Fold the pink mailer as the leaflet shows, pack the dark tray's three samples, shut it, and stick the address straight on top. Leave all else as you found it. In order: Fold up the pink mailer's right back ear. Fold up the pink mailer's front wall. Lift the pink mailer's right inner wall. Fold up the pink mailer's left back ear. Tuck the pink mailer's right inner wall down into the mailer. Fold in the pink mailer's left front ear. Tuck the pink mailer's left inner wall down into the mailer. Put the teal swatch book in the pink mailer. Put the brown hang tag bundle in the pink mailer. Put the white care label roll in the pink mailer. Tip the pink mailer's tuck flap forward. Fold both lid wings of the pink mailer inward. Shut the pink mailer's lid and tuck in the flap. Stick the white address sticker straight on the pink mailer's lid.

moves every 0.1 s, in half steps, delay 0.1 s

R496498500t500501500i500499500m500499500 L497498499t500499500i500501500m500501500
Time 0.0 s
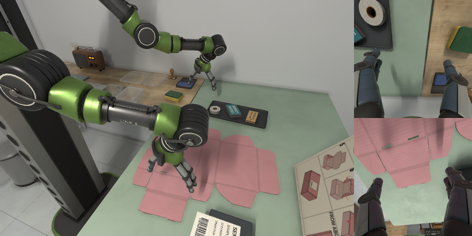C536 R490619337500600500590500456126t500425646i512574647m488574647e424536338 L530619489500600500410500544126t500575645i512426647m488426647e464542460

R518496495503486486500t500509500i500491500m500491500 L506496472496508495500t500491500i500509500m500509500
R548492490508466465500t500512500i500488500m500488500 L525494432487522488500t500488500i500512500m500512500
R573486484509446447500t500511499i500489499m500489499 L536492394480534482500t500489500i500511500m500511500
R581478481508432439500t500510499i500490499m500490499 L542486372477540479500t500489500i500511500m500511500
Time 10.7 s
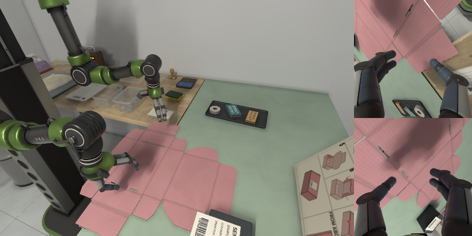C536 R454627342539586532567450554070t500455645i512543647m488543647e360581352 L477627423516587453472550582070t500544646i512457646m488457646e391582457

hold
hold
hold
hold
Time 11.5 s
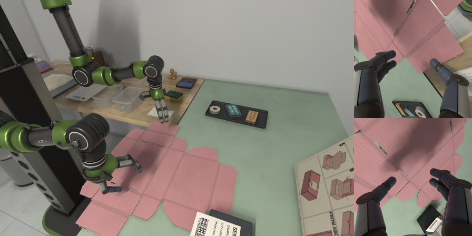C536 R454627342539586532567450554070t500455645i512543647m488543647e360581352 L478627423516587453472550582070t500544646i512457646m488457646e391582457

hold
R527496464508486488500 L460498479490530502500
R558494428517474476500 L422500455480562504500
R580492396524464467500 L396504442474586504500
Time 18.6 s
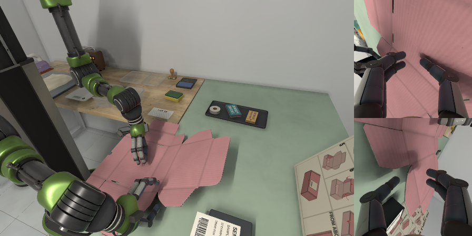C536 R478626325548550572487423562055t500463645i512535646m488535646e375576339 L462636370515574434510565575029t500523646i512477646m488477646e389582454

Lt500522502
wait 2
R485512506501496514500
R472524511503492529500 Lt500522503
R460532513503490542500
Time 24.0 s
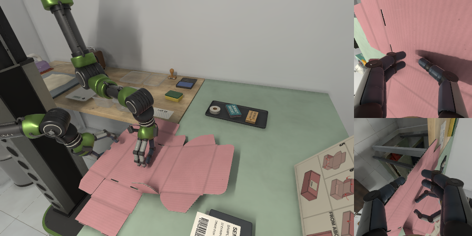C536 R427631388560560553532421553042t500470644i512528646m488528646e316578349 L464636368488582444535556575025t500520644i512477646m488477646e401580444

R536446494460452479500t500492501 Lt500519504
R546460486460450479500 Lt500520504
R554472483460450479500t500499500 Lt500521504
R559488479461450483500t500501500
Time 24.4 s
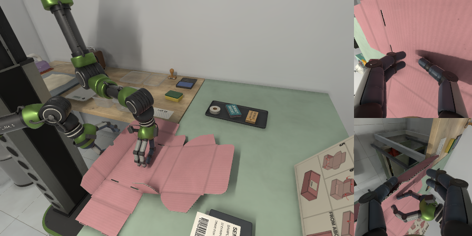C536 R432623387553565555506433574060t500458646i512535646m488535646e321580350 L464636368488582444536556575026t500520645i512477646m488477646e401580443

R562502478461448487500t500503500 Lt500522504
R563516475462448491500t500504500 Lt500523503
R560528477463450493500t500502500
R546532480470458495500t500501500
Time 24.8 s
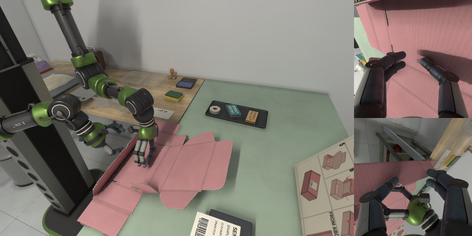C536 R441624384542573554479450584055t500463646i512535646m488535646e331582353 L464636367488582444536556575029t500524646i512477646m488477646e401580443

R533532485477468496500
R524528489483476496500
R517526493486480497500t500496500
R514522497490486497500t500492501
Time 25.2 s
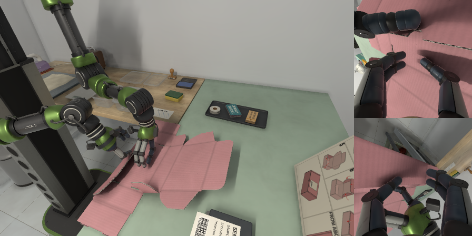C536 R446628381534579551463462585048t500471644i512535646m488535646e336582354 L464636367488582444536556575030t500525646i512477646m488477646e401580443

Rt500489502
Rt500486503
R510512503t500483503
Rt500481503
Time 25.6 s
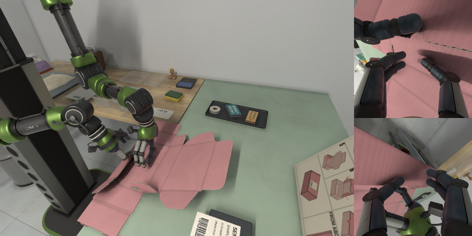C536 R446629381533581549459465584045t500473643i512535646m488535646e336582354 L464636367488582444536556574031t500525646i512477646m488477646e401580443

Rt500479503 Lt500518503
Rt500477503
Rt500475503 Lt500517503
Rt500474502
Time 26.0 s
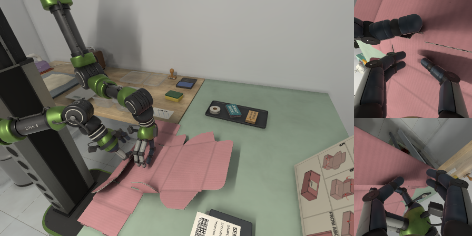C536 R446629381533581549459466584046t500472644i512535646m488535646e336582354 L464636367488582444536556574031t500525646i512477646m488477646e401580443

Rt500472502
Rt500471501
Rt500470501
Rt500471500 Lt500516502
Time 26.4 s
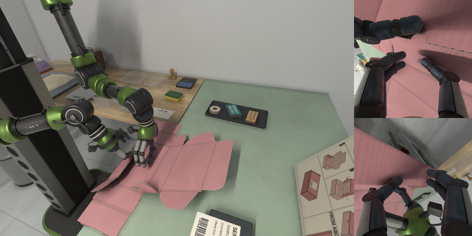C536 R446629381533581549459465584050t500469645i512535646m488535646e336582354 L464636367488582444536556574030t500525646i512477646m488477646e401580443

Rt500470500
Rt500469500
hold
Rt500469499
Rt500468499
hold
Rt500467498
Lt500515502
Rt500467498
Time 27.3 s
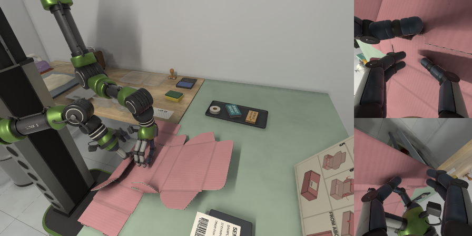C536 R446629382533580550458465584053t500466645i512535646m488535646e336582354 L464636367488582443536556574030t500525646i512477646m488477646e401580443

Rt500469498
hold
hold
hold
hold
Lt500514502
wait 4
R498502501510512505500
R478478511526534505500
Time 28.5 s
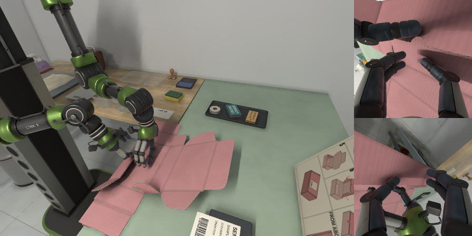C536 R446629382533580549458465584055t500464645i512535646m488535646e336582354 L464636367488582444536556574030t500524646i512477646m488477646e401580443

R455462516540554508500 Lt500514502
R432462513549566509500t500478497
R416476500550568513500t500492498
R409492475547564516500t500503500
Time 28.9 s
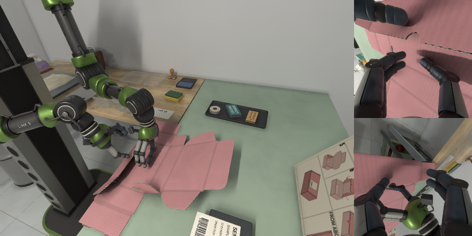C536 R440623384545571554484447583082t500437644i512535646m488535646e325581352 L465637367488582444536556575029t500523645i512477646m488477646e401580443

R422504466536548516500t500510501
R451506474523530510500t500521502 Lt500516502
Rt500521501
Rt500516500 Lt500516503
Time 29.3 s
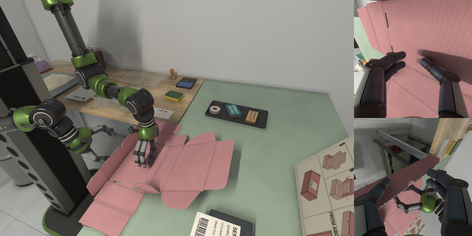C536 R428623380554564554509432572067t500451646i512535646m488535646e314577352 L465637367488582444536556575030t500524645i512477646m488477646e401580443

R497500499501500502500
hold
R500500500
hold
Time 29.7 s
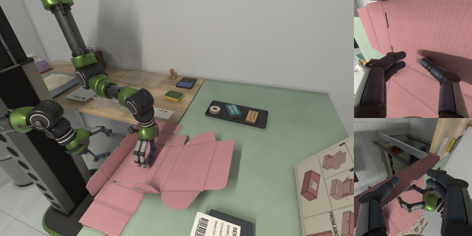C536 R428623379554564554510431572056t500463645i512535646m488535646e314577352 L465637367488582444536556575030t500524645i512477646m488477646e401580443

R498502494
R482508464505500507500
R465512428507502512500
R458516398511502517500
R461516384512502519500
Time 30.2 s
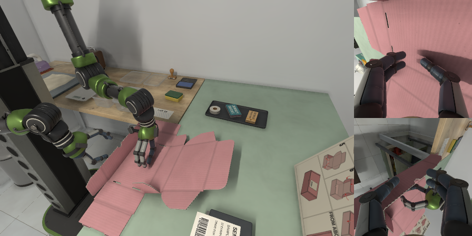C536 R425624372552565556513430570056t500463645i512535646m488535646e312577359 L465637367488582444536556575030t500524645i512477646m488477646e401580443

R476514376512502521500 Lt500516504
R492510374512502521500
R518504398508502516500
R543498428502500512500
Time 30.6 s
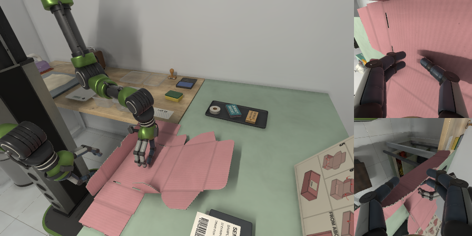C536 R421627353545566560522427564056t500463645i512535646m488535646e323580366 L465636367488582444536556575029t500524646i512477646m488477646e401580443

R561494459498498511500
R571494479496496512500
R577496498496494512500
R576502513496494512500t500501500
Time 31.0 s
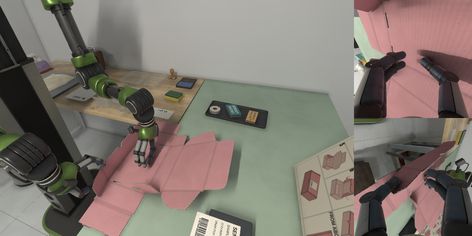C536 R430626346540569560526428565056t500463645i512535646m488535646e337582359 L465636367488582444536556575029t500524646i512477646m488477646e401580443

R571506528496494512500
R562510543496496512500 Lt500517502
R550512556495496510500
R536514565495496510500
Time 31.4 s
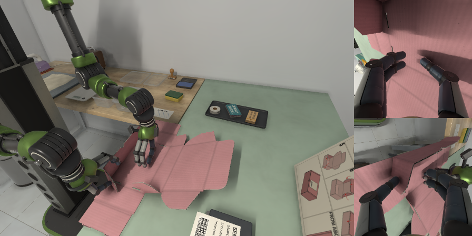C536 R442627350533573560529432567055t500463645i512535646m488535646e347583355 L465636367488582444536556575029t500524646i512477646m488477646e401580443

R519514572495494510500t500501501
R503512574495494510500
R485512572495494510500
R474510566495496510500
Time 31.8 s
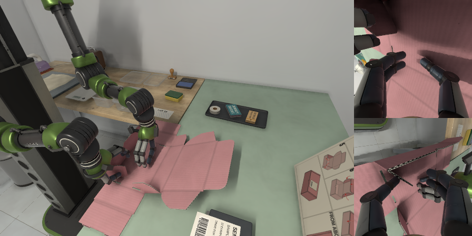C536 R445630361527576559531436570055t500463646i512535646m488535646e350583355 L465637367488582444536556575029t500524645i512477646m488477646e401580443

R477508545
R486504525
R493502509
Lt500518502
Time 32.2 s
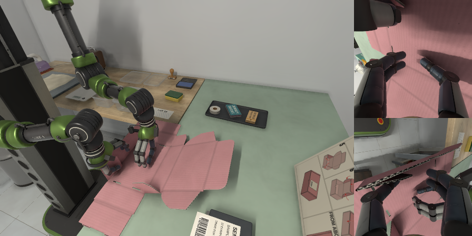C536 R441631368523578558532438572055t500464646i512535646m488535646e348583356 L465636367488582444536556575029t500524645i512477646m488477646e401580443

Rt500500499
hold
hold
R500498496
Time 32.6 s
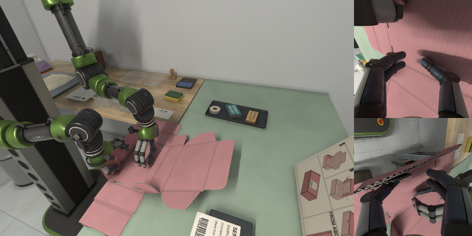C536 R441631369523578558532438571055t500464645i512535646m488535646e348583356 L465637367488582444536556575030t500524645i512477646m488477646e401580443

R513494472502502495500 Lt500518503
R524490441505504492500
R519486416506506487500
R502484405507506484500t500499500
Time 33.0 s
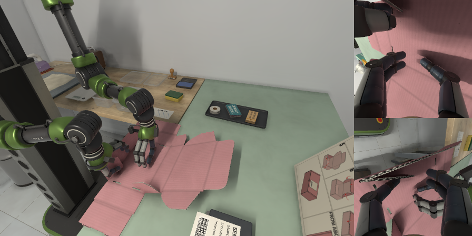C536 R443630363526577559531436570055t500464645i512535646m488535646e349583355 L465637367488582444536556575030t500524645i512477646m488477646e401580443

R473480408506506483500
R453480417505506485500
R457484444502506489500
hold
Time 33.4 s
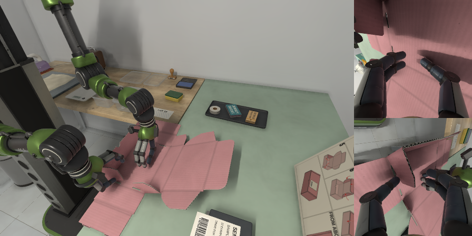C536 R440627348534572561528431566055t500463645i512535646m488535646e344583356 L465636367488582444536556575030t500524645i512477646m488477646e401580443

hold
Lt500517503
hold
hold
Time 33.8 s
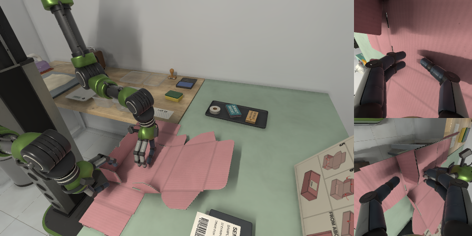C536 R438626346536571560527430566055t500463645i512535646m488535646e343583357 L465636367488582444536556575030t500524645i512477646m488477646e401580443

R498500501
hold
R497500499 Lt500518504
R497500499
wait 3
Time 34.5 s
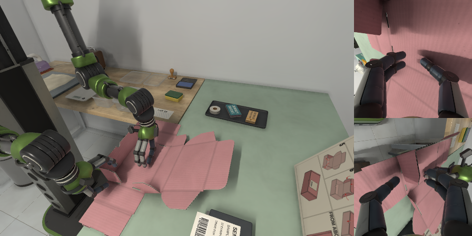C536 R437626346537571560527430566055t500463645i512535646m488535646e343583357 L465636367488582444536556575029t500524646i512477646m488477646e401580443

R465490516494494485500
R431482533487488471500
R409482553482484460500 Lt500518502
R413488564480484459500
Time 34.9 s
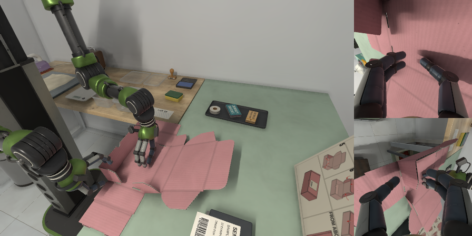C536 R429624350542570558515431571055t500463645i512535646m488535646e329581362 L465636368488582444536556575029t500524646i512477646m488477646e401580443

R448496576486490469500 Lt500519502
R488502580
R518500562 Lt500518502
R532496537
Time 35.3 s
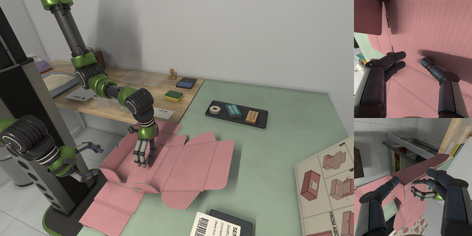C536 R424624361549567556503435576055t500463645i512535646m488535646e314577363 L465636367488582444536556575030t500525646i512477646m488477646e401580443

R534492517
R533490508
R526492505
hold
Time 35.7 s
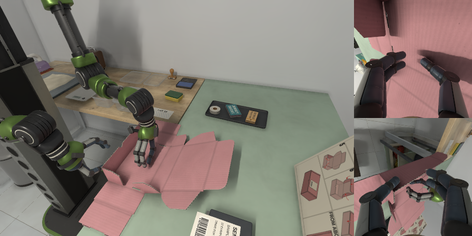C536 R429623364549567556503435576056t500463645i512535646m488535646e318579360 L465636367488582444536556575030t500524646i512477646m488477646e401580443

hold
Rt500501501
hold
R497500499
R488504496 Lt500517502
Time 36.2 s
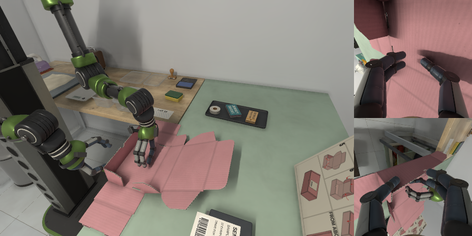C536 R430623364549567556503435576055t500464646i512535646m488535646e319579360 L465636367488582444536556575030t500524646i512477646m488477646e401580443

R476508492
R468510489
R464510486502504499500t500496499i500504500m500504500
R473510470508526505500t500492499i500508500m500508500 Lt500518503
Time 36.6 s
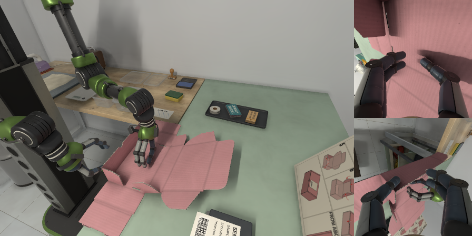C536 R426624362549567556503434575055t500464646i512536646m488536646e315578362 L465637367488582444536556575030t500524645i512477646m488477646e401580443

R486508452520552512500i500507500m500507500
R496510435526572518500
R501510425529582519500
R502512418530584521500
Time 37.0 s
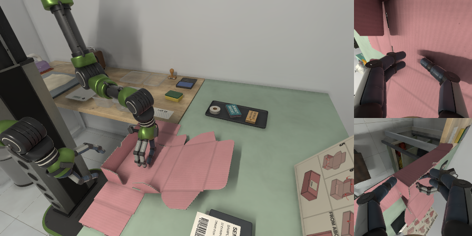C536 R424625354559565548527428564069t500456645i512543646m488543646e315577366 L465636367488582444536556575030t500524645i512477646m488477646e401580443

R500516416530584521500
R497528422526576518500
R496542429523564515500
R501560446514542509500
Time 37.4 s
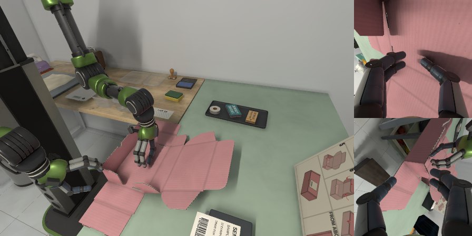C536 R425628340570565529557425532070t500456645i512543646m488543646e319578369 L465636367488582444536556575030t500524645i512477646m488477646e401580443

R509568462
R533554474
R550526479498500501500
R541482490493482498500
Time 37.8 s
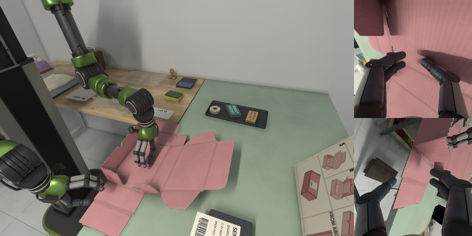C536 R427638334571566522563425520070t500456645i512543646m488543646e325580367 L465636367488582444536556575030t500524645i512477646m488477646e401580443

R522444502486464497500
R505420518480446493500 Lt500517503
R497410531477434490500
R498412544475426486500 Lt500517503
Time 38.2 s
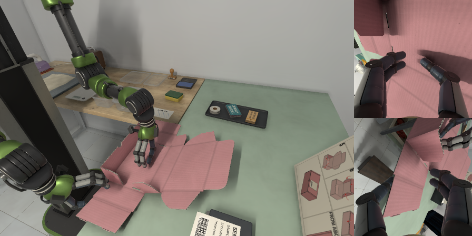C536 R431630334568567531556426537071t500455645i512543646m488543646e328581365 L465636367488582444536556575030t500524645i512477646m488477646e401580443

R498416556475424484500t500502501 Lt500517504
R503426568476424482500
R504436578478424481500
R507450585479424480500t500503500
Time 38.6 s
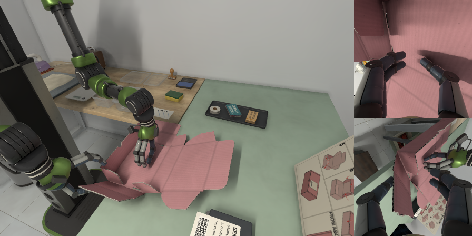C536 R431617344556567548527430566072t500454646i512543646m488543646e327581364 L465636367488582444536556575029t500524646i512477646m488477646e401580443

R508464581481430479500t500500499i500496500m500496500 Lt500518503
R497486536483448485500i500495500m500495500
R485508482484472491500t500499500i500495500m500495500
R474526444486488497500i500495500m500495500 Lt500518502
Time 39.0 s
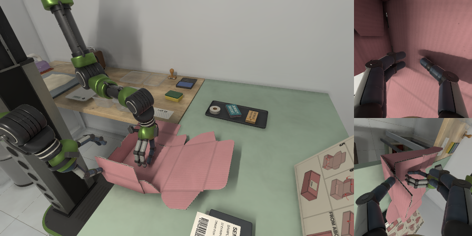C536 R431612354543568559494436577069t500453645i512539646m488539646e326581363 L465636367488582444536556575029t500524646i512477646m488477646e401580443

R472540429485496499500t500504500i500498500m500498500
R472552427486500501500t500507500i500497500m500497500
R471562432486502503500t500508500i500497500m500497500
R459562445492512507500t500508500i500495500m500495500
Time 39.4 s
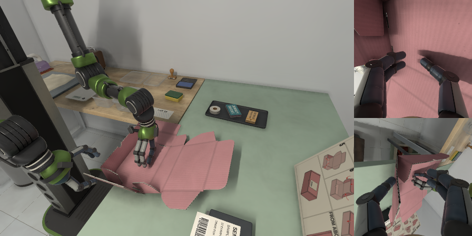C536 R427618343542572555491443582062t500457645i512536646m488536646e326580366 L465636367488582444536556575030t500524646i512477646m488477646e401580443

R448552460497520514500t500508499i500494499m500494499
R444512489502524516500t500508499i500494499m500494499
R452466514503520514500t500501500i500502500m500502500 L492510501
R470424533501514508500m500504501 L487492488
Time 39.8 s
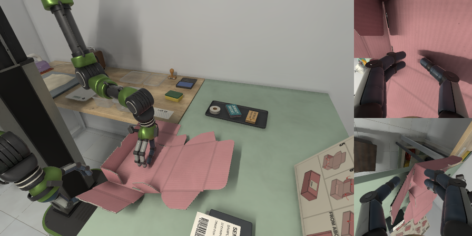C536 R419625337542576550503444583046t500467645i512530646m488530646e322579370 L465636367488582444536556575030t500524646i512477646m488477646e401580443

R494402545t500503501i500497501m500497501 L485468482499500503500t500522501i500496500m500496500
R536414559498506507500t500510501i500494501 L499446515491502504500t500530498i500487500m500487500
R575440572499506513500t500503500i500498500m500498500 L524432557481506507500t500524497
R604470580498506516500t500512497i500490498m500490498 L550438596475510508500t500502499
